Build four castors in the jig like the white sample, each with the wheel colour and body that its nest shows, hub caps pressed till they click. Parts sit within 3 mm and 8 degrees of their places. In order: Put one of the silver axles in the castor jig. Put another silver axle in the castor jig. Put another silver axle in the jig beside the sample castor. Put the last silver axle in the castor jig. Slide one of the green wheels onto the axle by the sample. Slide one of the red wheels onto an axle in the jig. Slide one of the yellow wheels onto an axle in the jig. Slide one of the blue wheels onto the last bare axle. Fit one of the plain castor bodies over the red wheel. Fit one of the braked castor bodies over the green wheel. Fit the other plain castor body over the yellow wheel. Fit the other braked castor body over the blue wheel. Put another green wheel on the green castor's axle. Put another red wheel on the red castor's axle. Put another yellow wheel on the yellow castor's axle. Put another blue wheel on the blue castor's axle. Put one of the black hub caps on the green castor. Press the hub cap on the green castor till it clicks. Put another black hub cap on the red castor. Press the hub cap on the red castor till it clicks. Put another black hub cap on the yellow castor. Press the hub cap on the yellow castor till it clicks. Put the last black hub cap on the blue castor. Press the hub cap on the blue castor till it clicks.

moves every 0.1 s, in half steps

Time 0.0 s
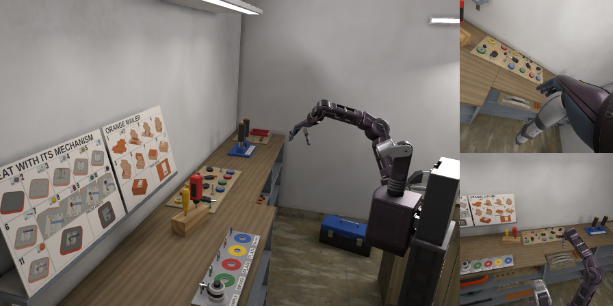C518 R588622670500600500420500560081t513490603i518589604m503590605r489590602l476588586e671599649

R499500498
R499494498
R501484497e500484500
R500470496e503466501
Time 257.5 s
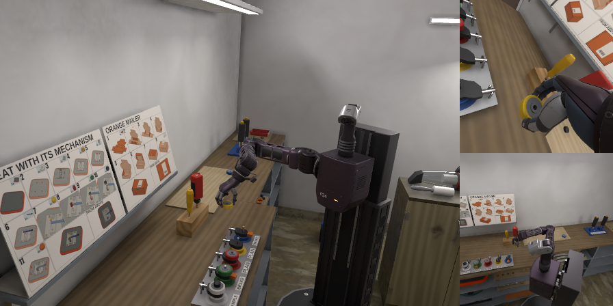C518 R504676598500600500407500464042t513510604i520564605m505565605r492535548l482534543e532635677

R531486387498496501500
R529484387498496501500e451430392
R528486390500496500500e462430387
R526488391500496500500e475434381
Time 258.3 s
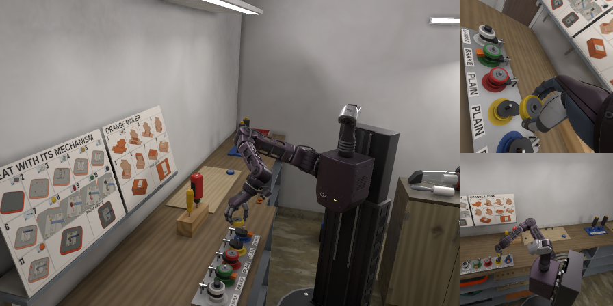C518 R514671557500600500407500463042t513510604i520564605m505565605r492535548l482534543e521610632

R512492452e516460443
R510496471500504500500e513474462
R506496486500502500500e507488483
R503498496
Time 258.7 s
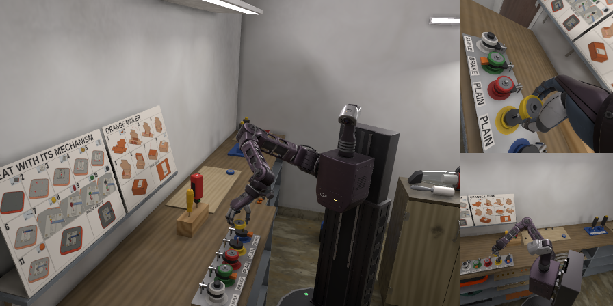C518 R515671551500600500406500465042t513510604i520564605m505565605r492535548l482534543e524605623

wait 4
R503498501
hold
R503498501
hold
hold
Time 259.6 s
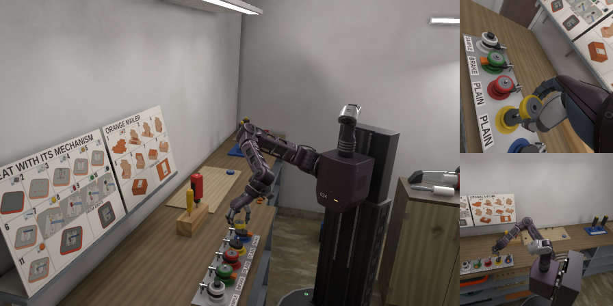C518 R515671552500600499406500465042t513510604i520564605m505565605r492535548l482534543e524605623

R502508499
R502520499
R502532499
R502538499
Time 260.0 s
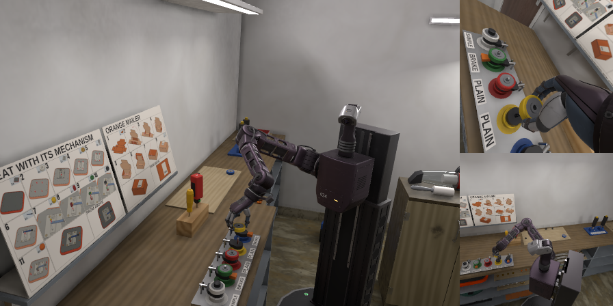C518 R515676551500600499406500465042t513510604i520564605m505565605r492535548l482534543e523607622

R502538499
R502536499
R502526499
R503518501
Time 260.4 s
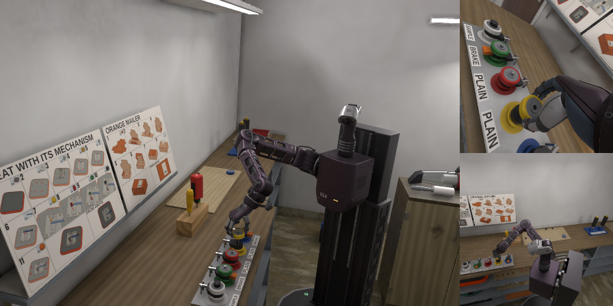C518 R515682551500600500406500465042t513510604i520564605m505565605r492535548l482534543e522611621

R503512501e500502496
R503512501
R504508498
R504506498
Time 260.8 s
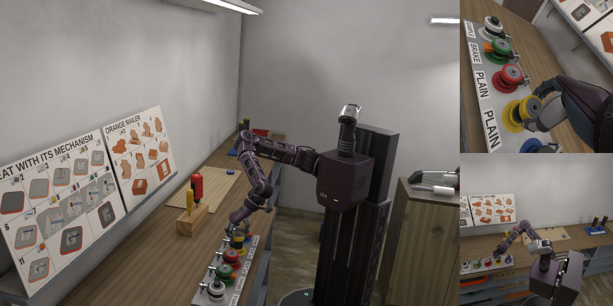C518 R515685551500600499406500465042t513510604i520564605m505565605r492535548l482534543e521612620

hold
hold
hold
R503508501
R503520501
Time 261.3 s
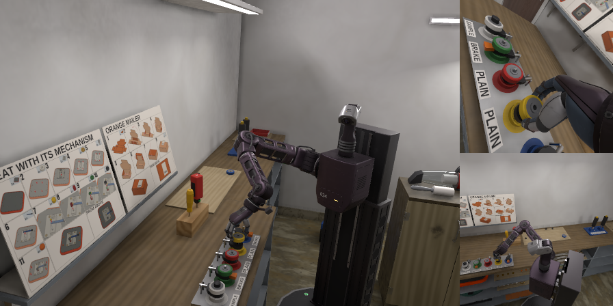C518 R515686551500600499406500465042t513510604i520564605m505565605r492535548l482534543e521613620

R502522499
R502516499t501518497i499491498m500489497r500501499l500501500
R502510499t500506500i500497500m500496500r500501500
Rt500499500i500501500m500501500r500499500l500499500
